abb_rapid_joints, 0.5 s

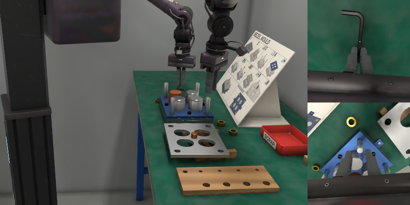R joints 94 22 -109 95 -70 4 42, 467 -59 132, -2 4 -100, -86 -50 -1, 25. L joints 88 36 -122 69 -57 10 -7, 558 283 37, 1 -2 -100, -72 70 -2, 6. Torso joints 771. Base. Camera -191 -940 488, 42 83 -36, 90 -44 4
T_ROB_R: MoveAbsJ [94.0,22.4,-109.3,94.7,-69.9,3.7,41.9], vmax, fine, tool0;
T_ROB_R: g_MoveTo 25.2;
T_ROB_L: MoveAbsJ [87.7,35.5,-122.2,69.3,-56.5,9.8,-7.0], vmax, fine, tool0;
T_ROB_L: g_MoveTo 5.7;
Set_torso [770.6];
Set_base [0.0,0.0,0.0];

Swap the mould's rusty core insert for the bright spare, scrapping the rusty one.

T_ROB_R: MoveAbsJ [96.4,27.8,-110.4,90.0,-61.1,22.8,-1.4], vmax, fine, tool0;
T_ROB_L: MoveAbsJ [88.5,50.2,-106.3,94.5,-59.5,0.7,37.8], vmax, fine, tool0;
T_ROB_L: g_MoveTo 0.0;
Set_torso [775.1];
Set_base [-0.1,-0.1,0.0];
